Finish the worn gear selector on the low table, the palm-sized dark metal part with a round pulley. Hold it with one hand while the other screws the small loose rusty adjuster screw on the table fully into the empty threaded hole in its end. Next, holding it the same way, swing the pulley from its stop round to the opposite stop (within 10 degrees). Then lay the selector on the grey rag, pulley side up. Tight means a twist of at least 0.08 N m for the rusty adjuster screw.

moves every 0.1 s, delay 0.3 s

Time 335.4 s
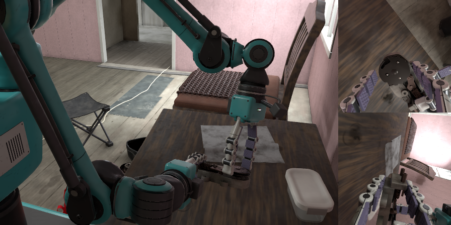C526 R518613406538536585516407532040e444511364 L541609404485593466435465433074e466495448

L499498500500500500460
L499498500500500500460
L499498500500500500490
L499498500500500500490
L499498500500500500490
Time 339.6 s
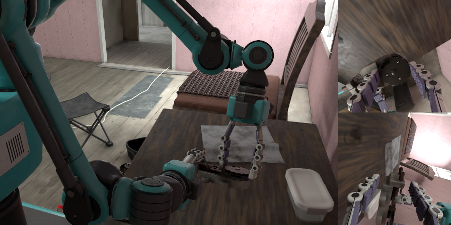C526 R517611404538536585516407532062e444510363 L541610404485593466581492442061e466495448

R489456478 L503503535503482502500
R493469486 L504506551504474503500
R496482493 L505508561505469504500
L505509565505467505500
L505509566506466505500
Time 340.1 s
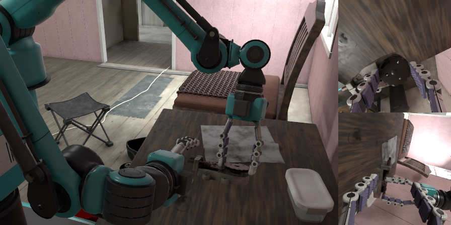C526 R511596390538536585516407533070e435497357 L541611411488594467588494452061e466495450

L505510567506466505500
L505509567506465505500
L505509567506465505500
L505509567506465505500
L505509567506466505500
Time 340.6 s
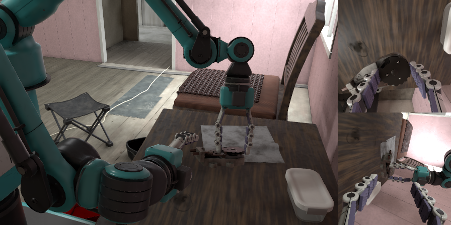C526 R510593389538536585516407532070e433493356 L544616437497595470600502497061e466492461

L505509567506466505500
L505509567506466505500
L505509567506466505500
L505509567506466505500
L505509566506466504500
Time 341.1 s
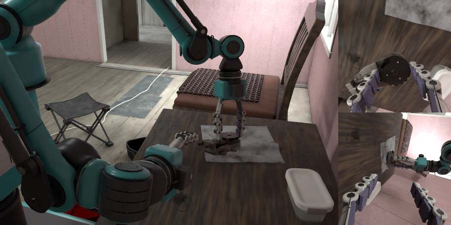C526 R510593389538536585516407532070e433494356 L546621464504597478589507545061e467493472

L505509566506465504500
L505509566506465504500
L505509567506465505500
L504509567506466505500
L504513564506467504500
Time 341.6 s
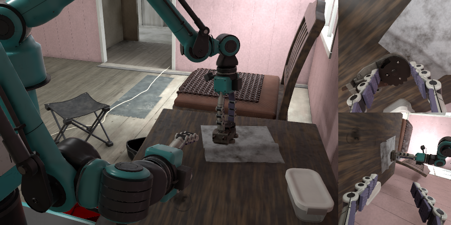C526 R510593389538536585516407532070e433494356 L549626494505599489553506585061e469499485

L504521558506470503500
L503531545504477503500
L501541527503486502500
L500539512
R499498499 L499528503
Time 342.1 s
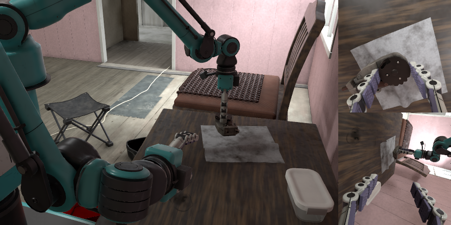C526 R510593389538536585516407532070e433494356 L551633517502600498514501599061e471508493

L499514500
hold
hold
hold
hold
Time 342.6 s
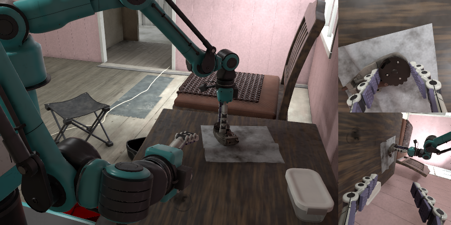C526 R510593389538536585516407532070e433494356 L551646522501600501505499600061e474521496

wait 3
L499495499
R498498499
hold
L499496499
R499498499
hold
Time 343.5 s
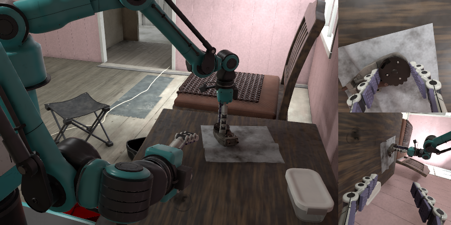C526 R510593389538536585516407532070e433494356 L551646522501600501505499600061e474521496

hold
L499498499
L499500499
L499502500
L499504500
L499504500
L499504499
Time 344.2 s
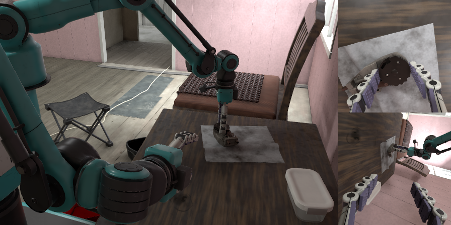C526 R510593389538536585516407532070e433493356 L551646522501600501505499600061e474521496

L499504499
L499505499
L499505500
L499505500
L499503500
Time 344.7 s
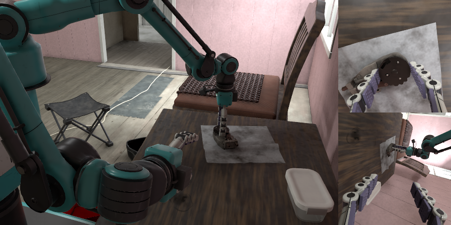C526 R510593389538536585516407532070e433493356 L551650522501600501505499600061e474524496

hold
hold
hold
L499500499501500499514
hold
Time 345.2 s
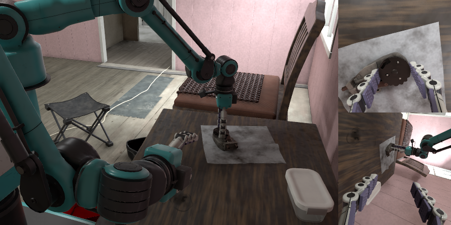C526 R510593389538536585516407532070e433493356 L551651522501600499505501600061e474526496

hold
hold
hold
L500498500500500500500
L500495500
L500489500
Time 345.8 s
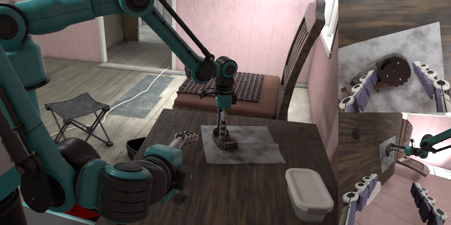C526 R510593389538536585516407532070e433493356 L551652522501600500505500600075e474526496

L499474500501500499504
L497455499501500496500
L495439498503500490513
L491430497506500481500
L489432496508500476505
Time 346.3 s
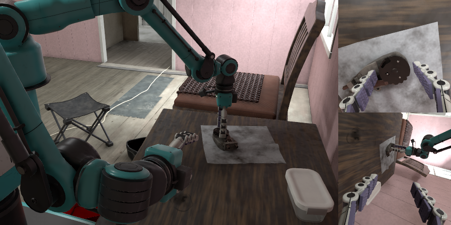C526 R510593389538536585516407532070e433493356 L551649522501600500505500600075e474524496

L488442495508500476500
L490458496506500481500
L494476498504500489500
hold
hold
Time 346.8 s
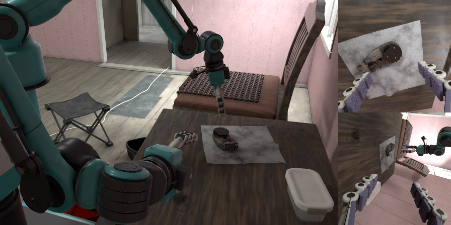C526 R510593389538536585516407532070e433494356 L548625521524597508504491600093e464495493

L499497499
hold
hold
hold
hold
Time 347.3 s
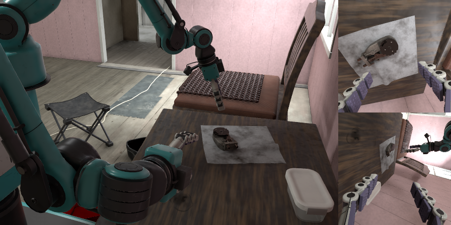C526 R510593389538536585516407532070e433494356 L547619520534594511503487599093e461489492

hold
hold
hold
hold
hold
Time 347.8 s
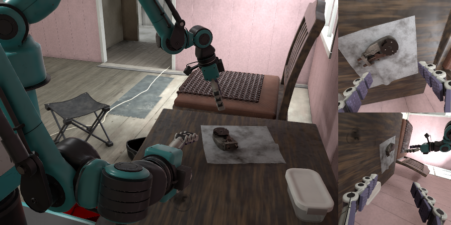C526 R510593389538536585516407532070e433493356 L547619520533594511503487599093e461489492

hold
hold
hold
hold
hold
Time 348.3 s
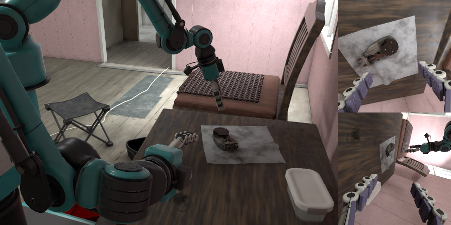C526 R510593389538536585516407532070e433493356 L547619520533594511503487599093e461489492

done
